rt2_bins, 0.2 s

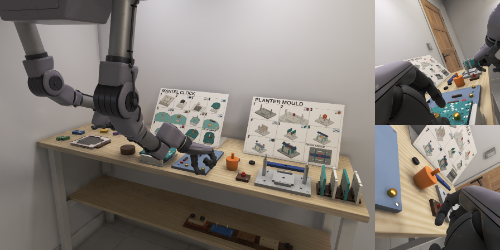R 308 -360 48, -3 -42 -91, 78 -58 24, 15, tips 15 25 108, 23 67 110, 5 43 74, -11 40 66, -27 38 59. L 379 -18 95, 1 -65 -76, -43 68 -59, 6, tips 15 -32 124, 22 -61 125, 5 -44 74, -11 -40 66, -27 -38 59. Base. Camera -583 -649 511, 88 38 -28, 40 -92 2

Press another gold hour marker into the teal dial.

0 138 136 125 151 123 118 213 128 127 128 128 128 128 128 128 128 128 128 128 128 128 128 128 128 128 128 128 128 241 128 128 128 128 128 128 128 128 128 128 128 128 128 128 128 128 128 128
